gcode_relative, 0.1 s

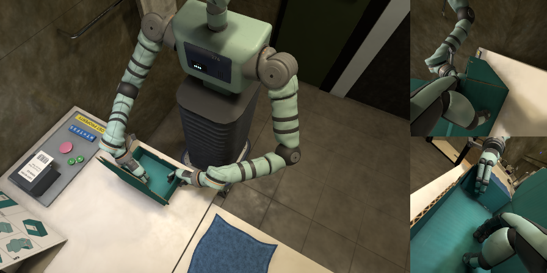R 500 -82 835, 1 0 -100, 28 96 0, 30, tips 14 19 105, 18 61 106, 4 61 105. L 465 60 850, 44 -30 -85, 7 95 -30, 12, tips 14 -30 103, 15 -54 105, 3 -55 105. Base. Camera 656 327 1757, -42 -26 -87, -50 87 -2

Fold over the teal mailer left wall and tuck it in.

T1 G91 G1 X0.0 Y0.0 Z0.0 A0.0 B0.0 C0.0 S31.1
T2 G91 G1 X0.0 Y0.0 Z0.0 A0.0 B0.0 C0.0 S0.1
T2 M100 (thumb) 0.6 -1.1 -1.0
T2 M100 (index) -0.6 -0.2 -1.2
T2 M100 (middle) 0.5 1.2 -1.0
